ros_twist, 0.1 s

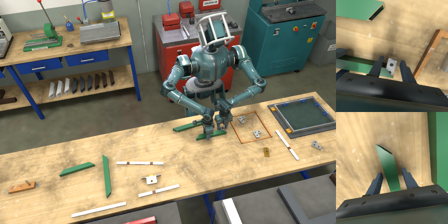R 502 -176 920, 1 0 -100, -100 0 -1, 53. L 471 -50 923, 2 0 -100, -1 100 0, 45. Base. Camera 1442 -589 2250, -67 11 -73, 22 97 -5

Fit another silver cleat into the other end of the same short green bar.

right_twist: {linear: {x: 0.003, y: 0.011, z: 0.094}, angular: {x: 0.00, y: 0.00, z: 0.44}}
right_gripper: {position: 0.052}
left_twist: {linear: {x: 0.009, y: 0.023, z: 0.093}, angular: {x: 0.00, y: 0.00, z: 0.61}}
left_gripper: {position: 0.045}
cmd_vel: {linear: {x: 0.000, y: 0.000}, angular: {z: 0.00}}
